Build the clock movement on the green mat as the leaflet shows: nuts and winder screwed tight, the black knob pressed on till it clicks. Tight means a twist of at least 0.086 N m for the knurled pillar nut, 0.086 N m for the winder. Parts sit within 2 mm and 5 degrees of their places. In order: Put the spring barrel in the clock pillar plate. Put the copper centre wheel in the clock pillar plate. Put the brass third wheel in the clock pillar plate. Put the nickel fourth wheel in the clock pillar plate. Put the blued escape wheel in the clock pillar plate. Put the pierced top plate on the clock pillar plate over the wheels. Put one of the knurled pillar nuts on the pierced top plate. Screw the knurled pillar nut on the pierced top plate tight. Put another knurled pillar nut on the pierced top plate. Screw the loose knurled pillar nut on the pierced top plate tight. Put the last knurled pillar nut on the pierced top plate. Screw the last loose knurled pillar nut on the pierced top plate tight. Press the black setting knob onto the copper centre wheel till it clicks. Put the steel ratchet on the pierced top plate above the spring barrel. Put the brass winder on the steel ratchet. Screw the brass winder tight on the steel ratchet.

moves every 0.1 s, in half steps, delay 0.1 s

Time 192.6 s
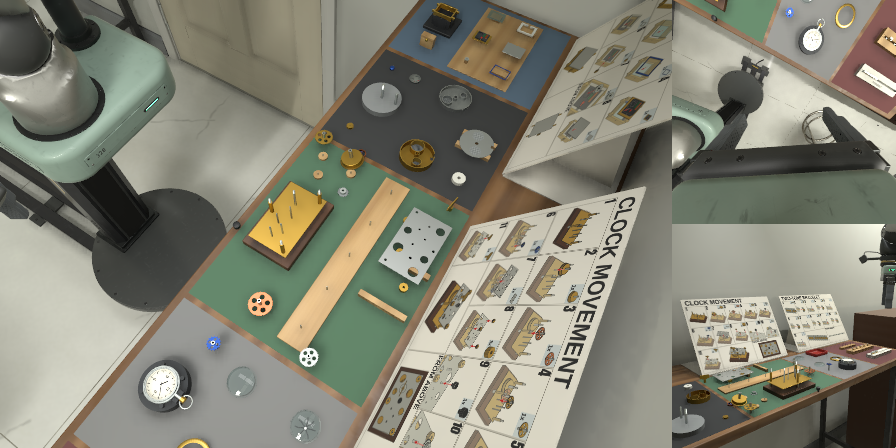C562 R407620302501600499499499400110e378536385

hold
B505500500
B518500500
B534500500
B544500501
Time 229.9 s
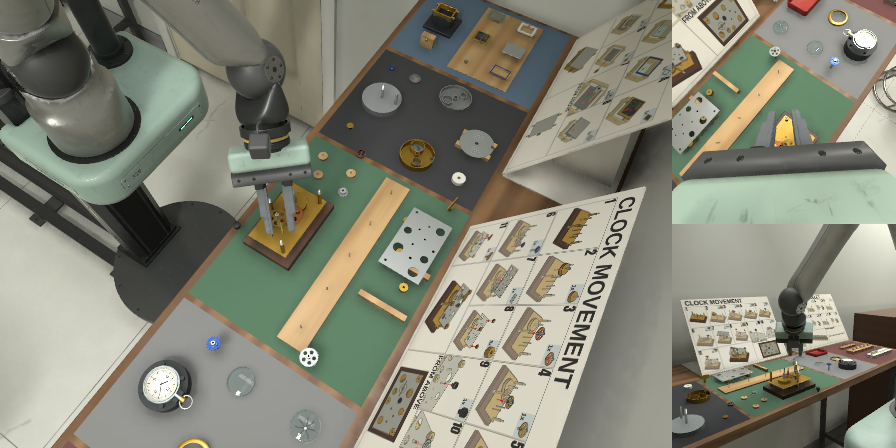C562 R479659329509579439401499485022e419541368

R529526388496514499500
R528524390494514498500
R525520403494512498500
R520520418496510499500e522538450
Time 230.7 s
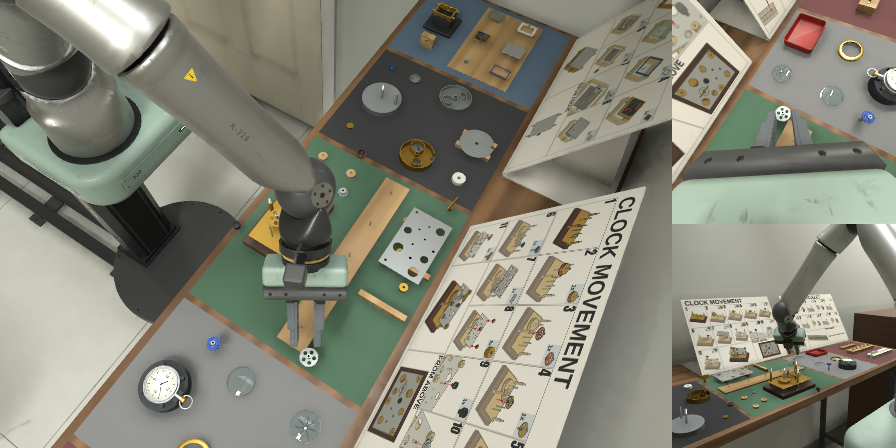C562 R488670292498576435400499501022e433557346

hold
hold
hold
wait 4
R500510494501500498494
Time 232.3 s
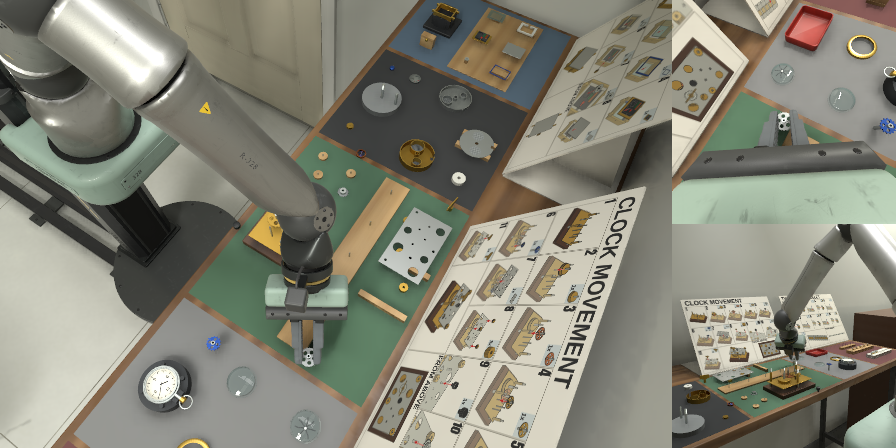C562 R489676287499576435400500501016e435561342

R500500500500500500484
hold
hold
hold
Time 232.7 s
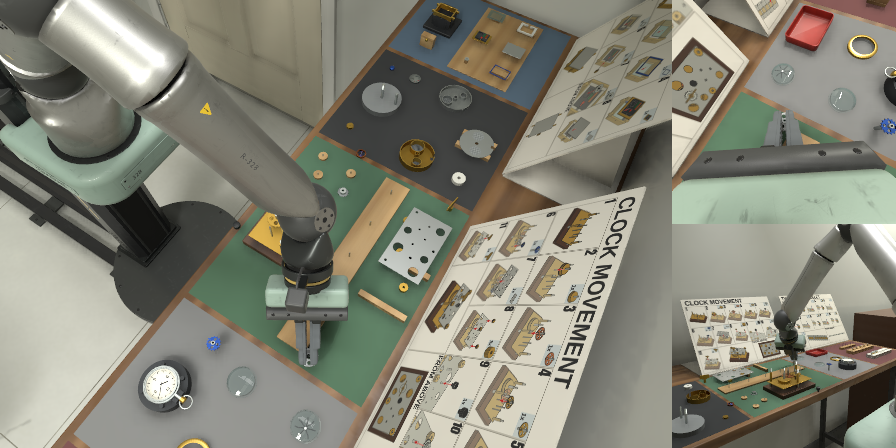C562 R489676287499576435400500501005e435561342

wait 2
R500482500
R498466506500498500500
R490458535500494500500
R486458567500490500500
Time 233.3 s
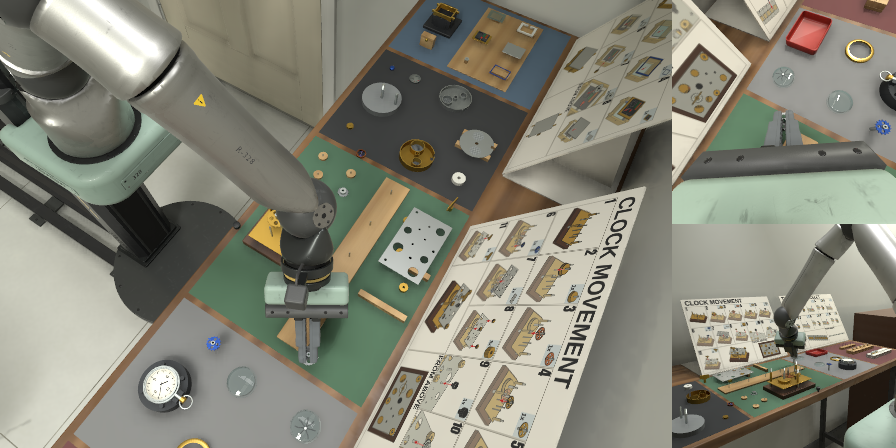C562 R489672288500576435400500501005e434559344

R481456592500486500500
R476456603500484500500
R474456609502484501500
R476456610502484501500
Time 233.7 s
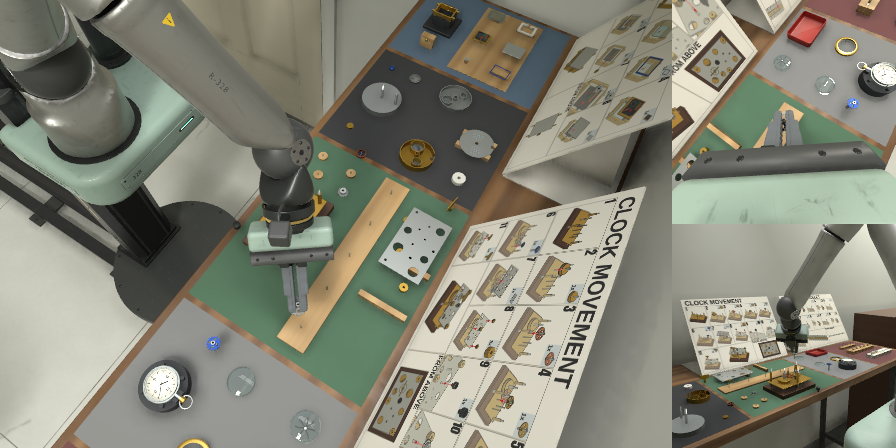C562 R484661309508575435401501489005e423545361

R477456608499484502500
R476462603499486502500
R481488584500488500500
R486514558502492501500
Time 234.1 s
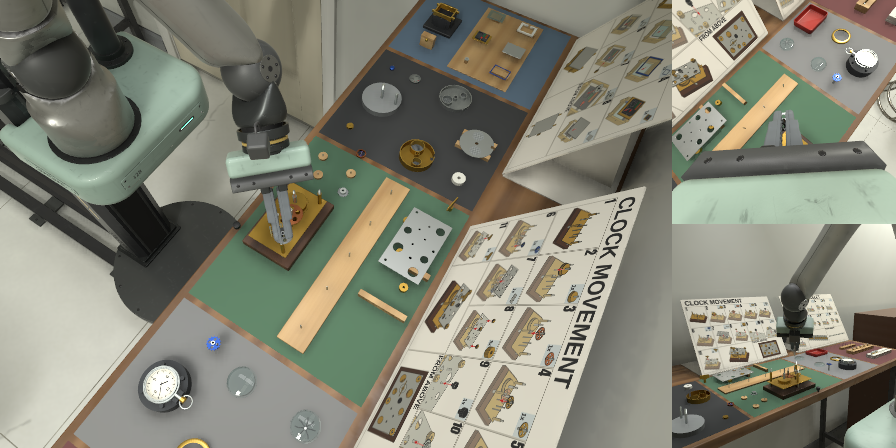C562 R479653330514575436402500479005e414539374

R493530531502496501500
R499532510
R502522501
R500508500
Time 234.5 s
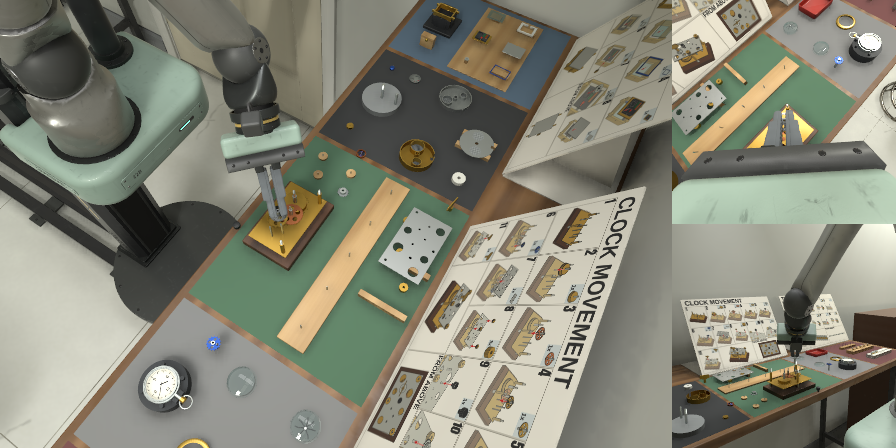C562 R477659338517576437403501475005e417540374

hold
R500500500
hold
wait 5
R500502500499500502500
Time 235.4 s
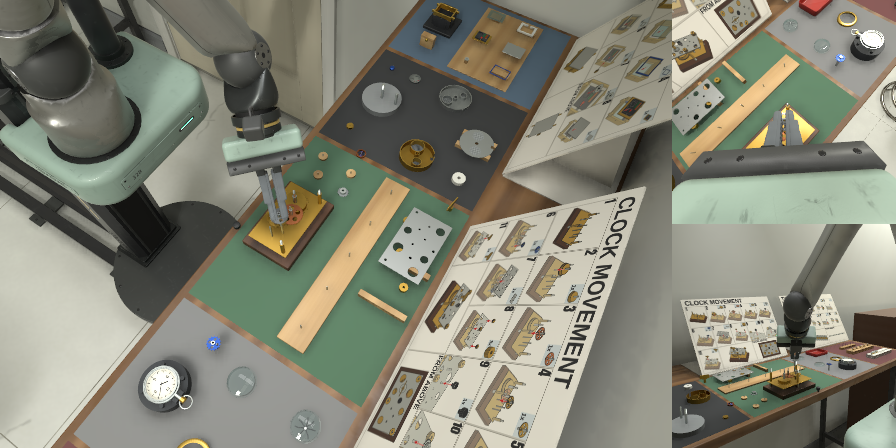C562 R477659338517576437403501475005e417540374

R500504500
R500508500
R500510500
R500512500e511506484
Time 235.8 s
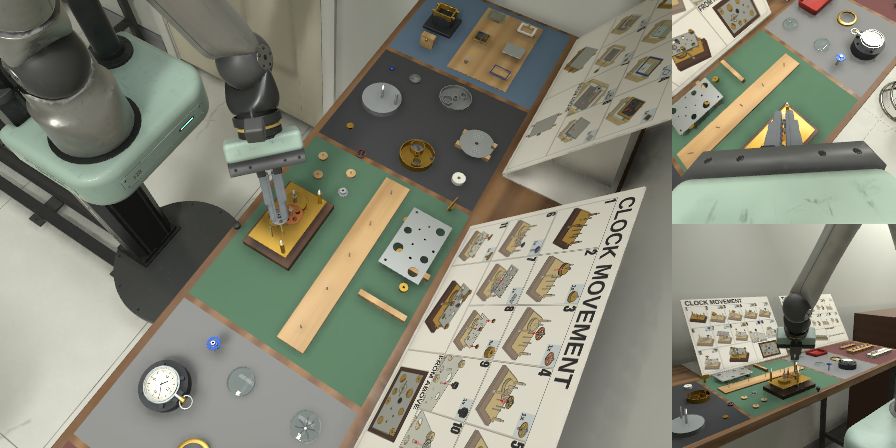C562 R477660338516576437403500475005e418540373

R500512500
R500510500
R500510500
R500510500
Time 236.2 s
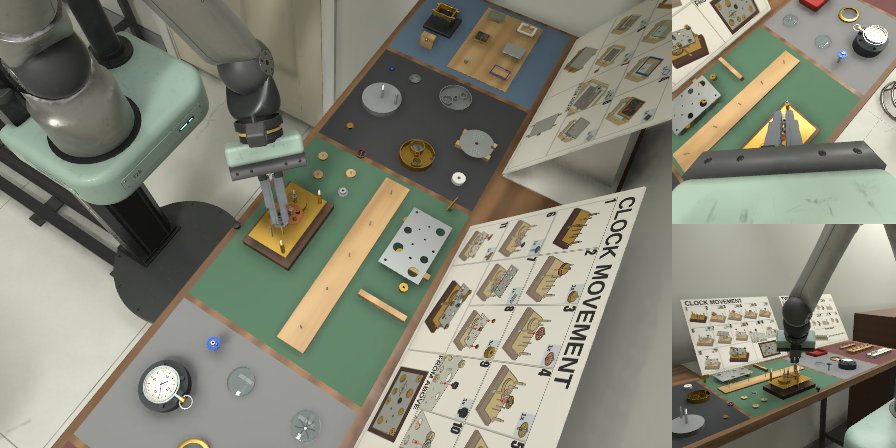C562 R477663338516576437403500475005e421541370

R500510500
R500510500
R500512500
R500512500
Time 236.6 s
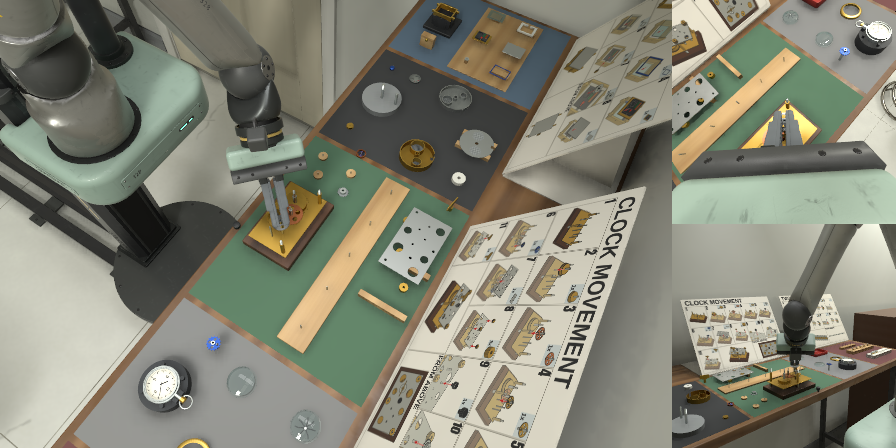C562 R477665338516576437403500475005e422542369

R500510500
R500510500
R500510500
R500510500
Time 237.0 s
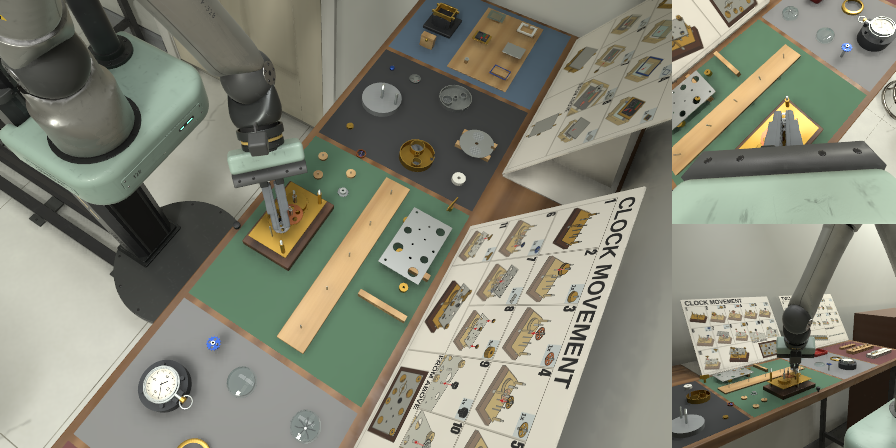C562 R477668338516576437403500475005e425544367

R500508500
hold
hold
R500502500500500500514
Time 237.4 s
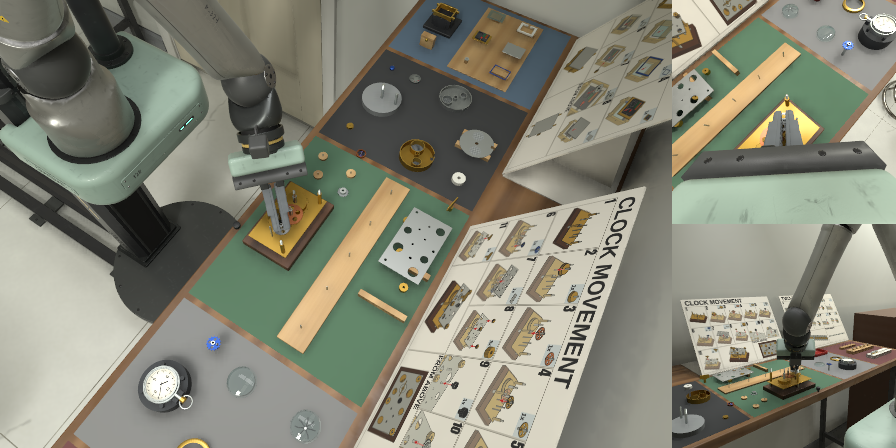C562 R477669338516576437403500475005e426544366

R500502500500500500506
hold
hold
hold
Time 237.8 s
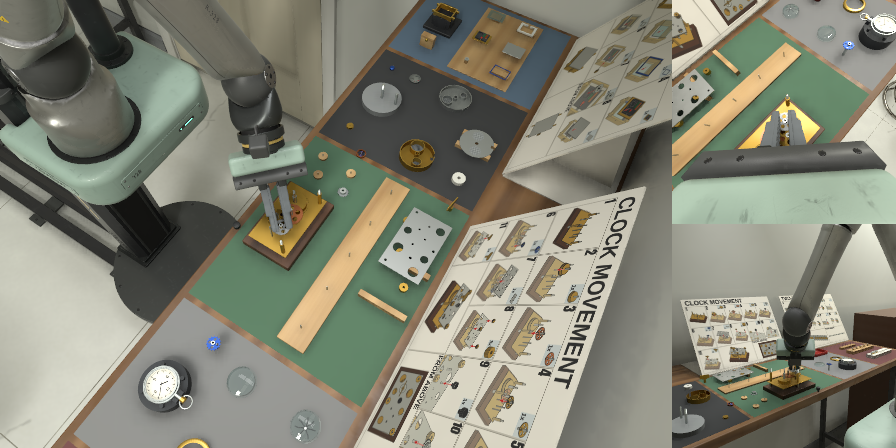C562 R477669338517575437403500475011e426545366

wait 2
R500486500
R499468498500500500511
R496446493
R489440480500506500500
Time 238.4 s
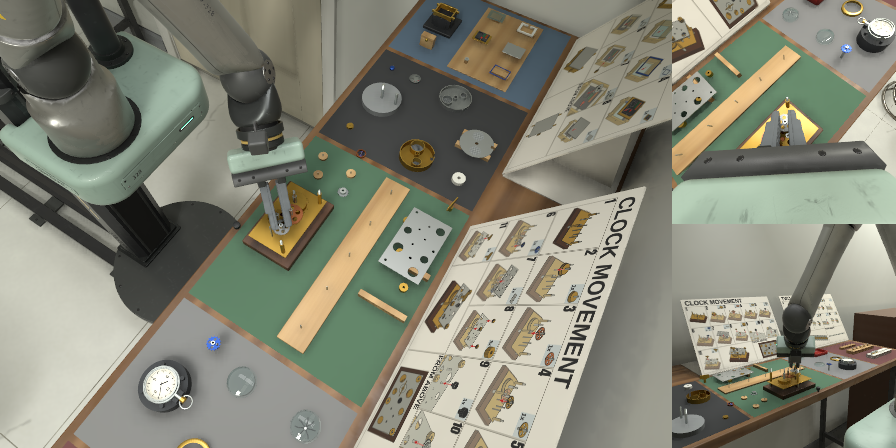C562 R477665338517575437403500475020e423543368

R470468450502516501500
R454504419504526501500
R447522405504530501500
R445524404502530501500
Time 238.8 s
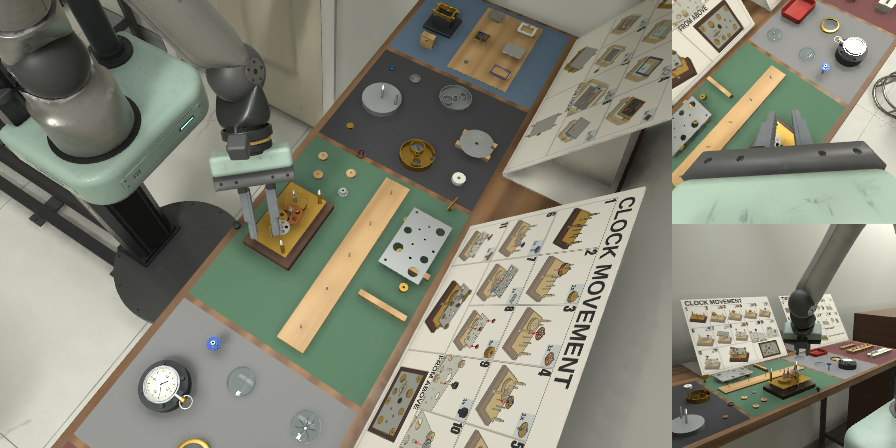C562 R470659324507577436401500489022e415540369

R445524406502530501500
R448524409504530499500
R453520421502526499500
R462518436502522501500e501516457
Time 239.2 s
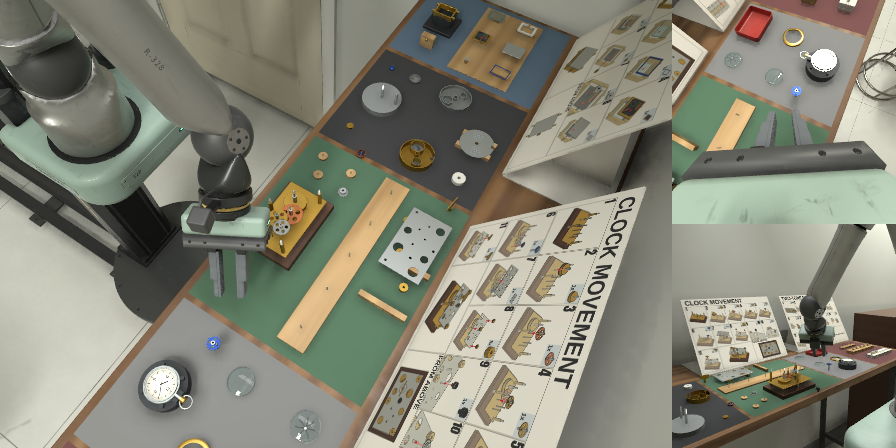C562 R459664306494578438400500509022e416543361

R478520461
R490522483500504500500
R499514498
R500506500
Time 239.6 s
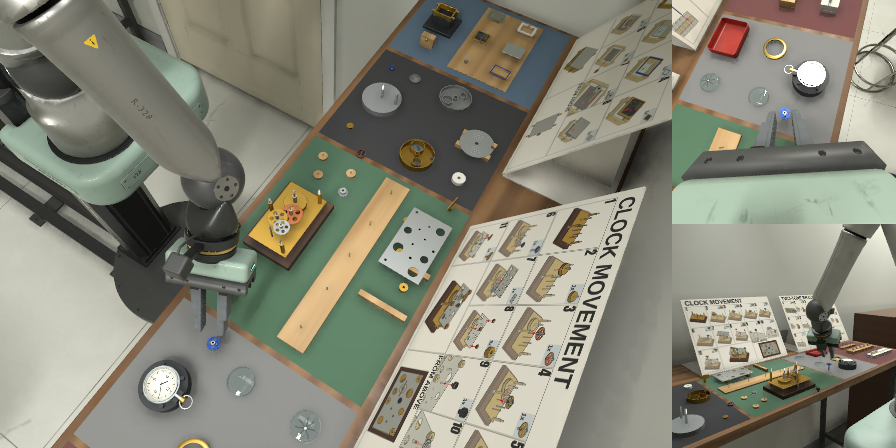C562 R454669296488579440402500519022e418546353

R500502500
hold
hold
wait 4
R498510493500502500494
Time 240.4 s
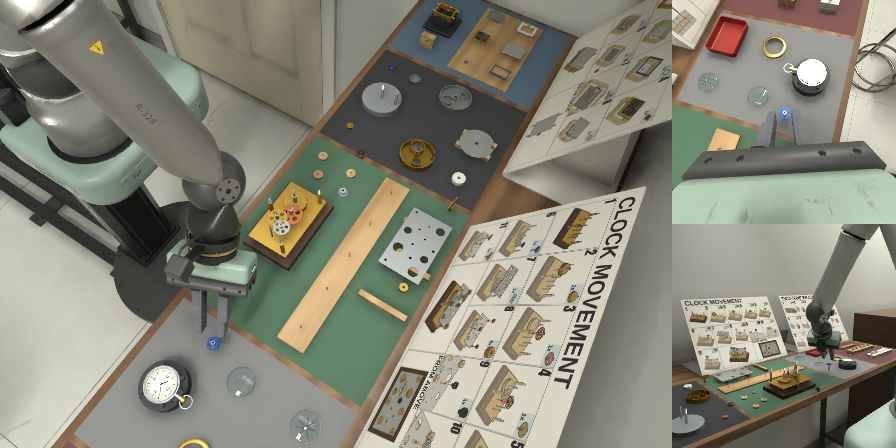C562 R454670296488579440402500519022e418546353

R495518486
R497520482
R497516487
R497516489
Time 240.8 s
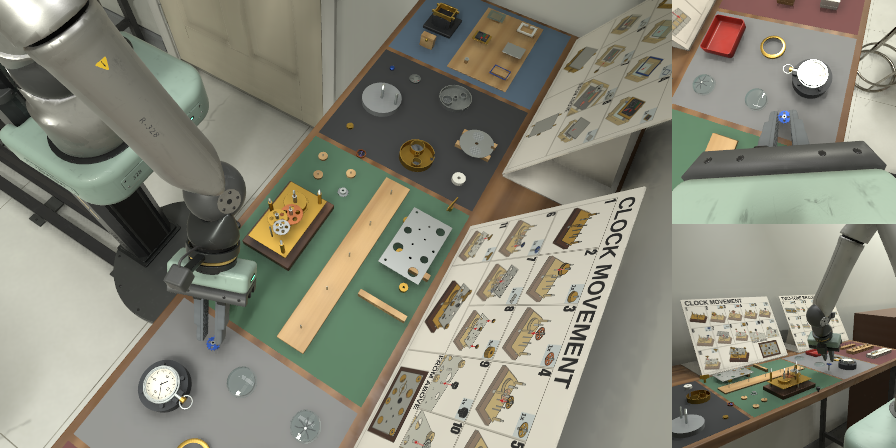C562 R453673293487579440402500520016e420549349

R497514489
hold
hold
R500500500500500500484
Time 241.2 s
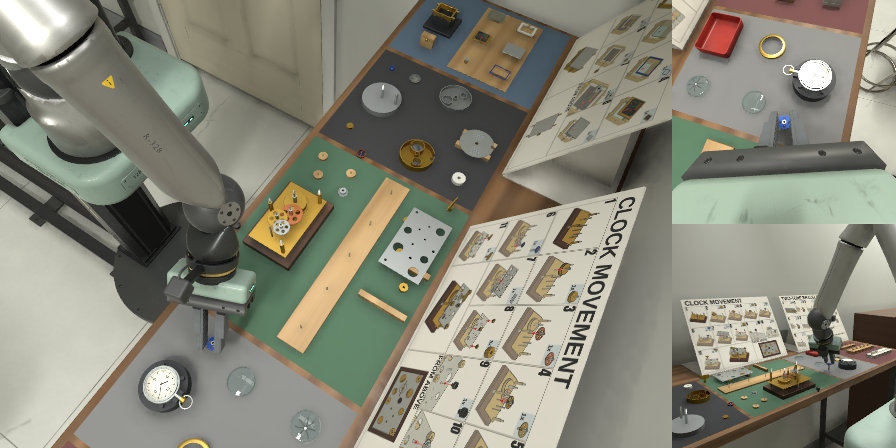C562 R452675292487579440402500520016e421550347

hold
hold
hold
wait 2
R500484500
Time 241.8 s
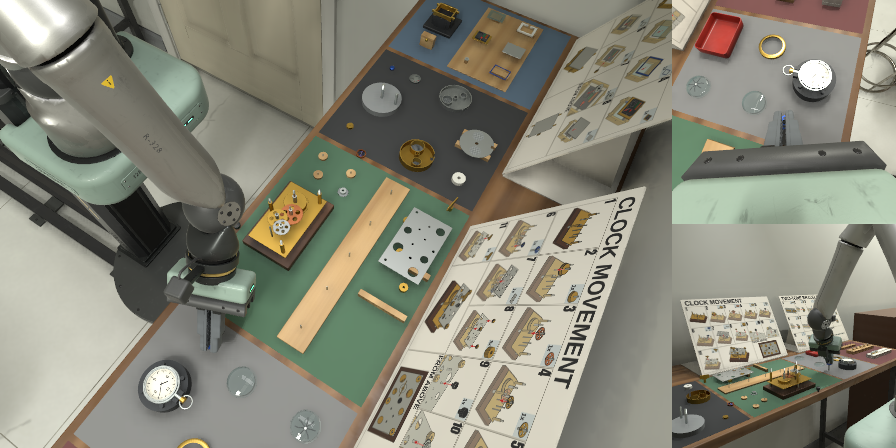C562 R452675292487579440402500520005e421550347

R503470505
R513464528
R523462552
R533460575500502500500
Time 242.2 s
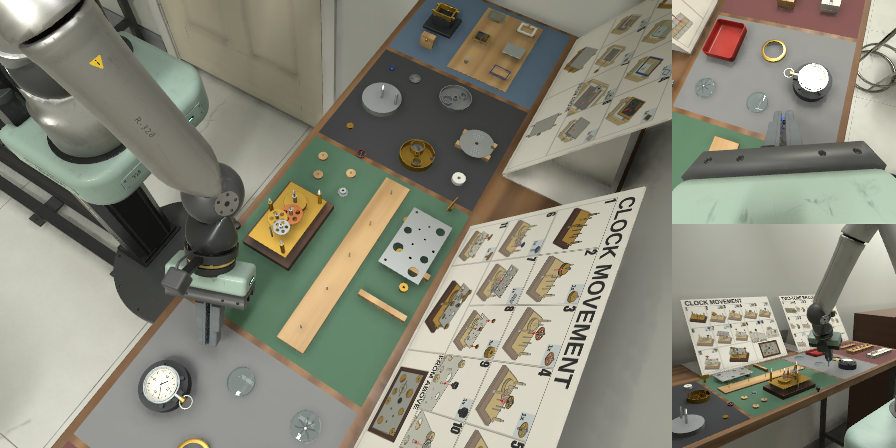C562 R454670294488579440402500520005e419547352

R540462590
R545462593
R544462595
R543462595
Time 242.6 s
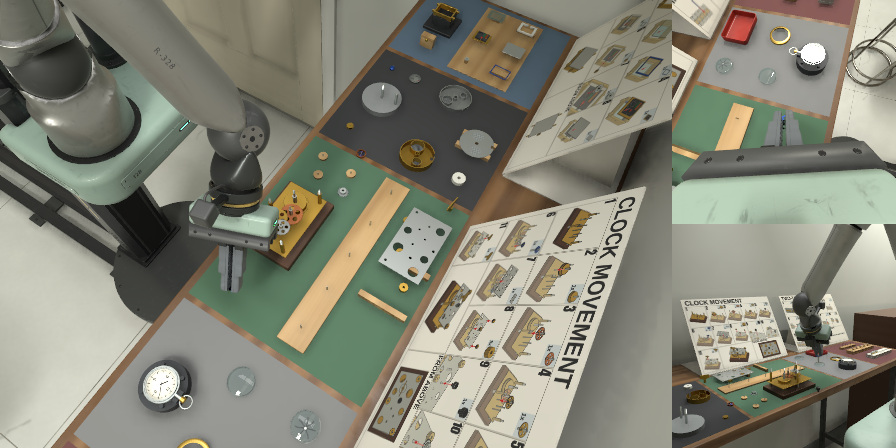C562 R462661313487579440402500521005e418542363

R542464590
R535480576
R526500557e516506500
R513516528
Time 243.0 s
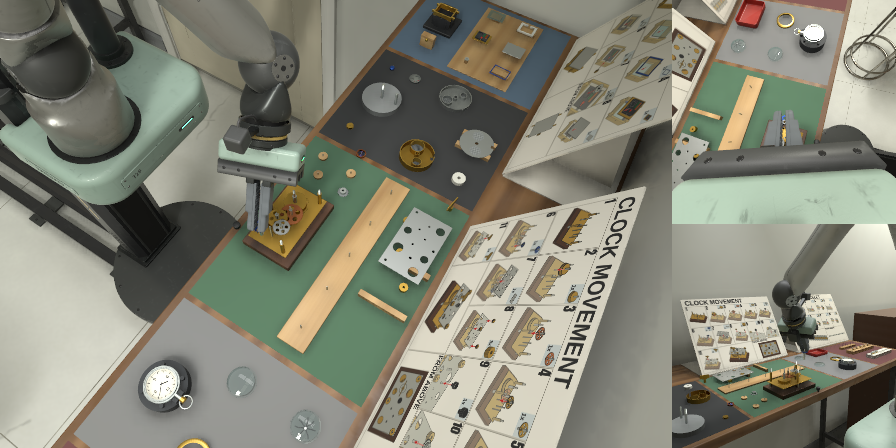C562 R471654332487579440402500521005e418540371

R504522507
R500518500
R500508500
hold
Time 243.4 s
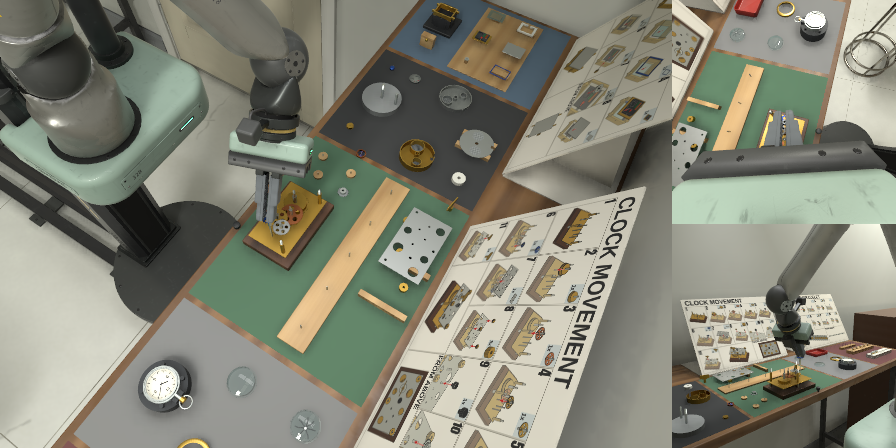C562 R472658336487579440402500521005e422542369

R500502500
hold
hold
hold
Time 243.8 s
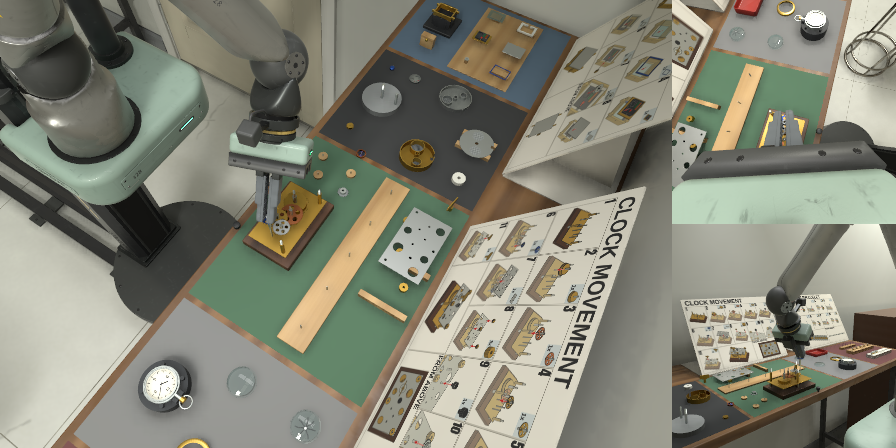C562 R472658336487579440402500521005e422542369

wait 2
R500500500498500499500
R500500500496500499500
R500504500496500499500
R500508500
R500510500498500501500
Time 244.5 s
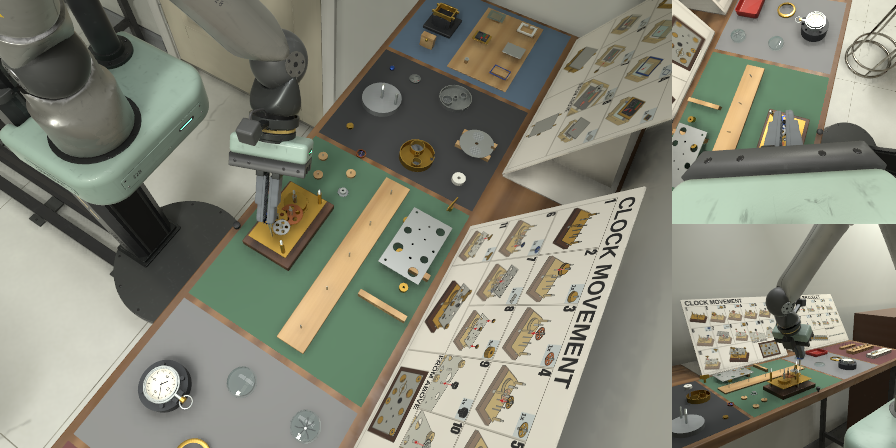C562 R472659336488578438402501521005e423543369

R500510500
R501512498
R501510498
R500510500
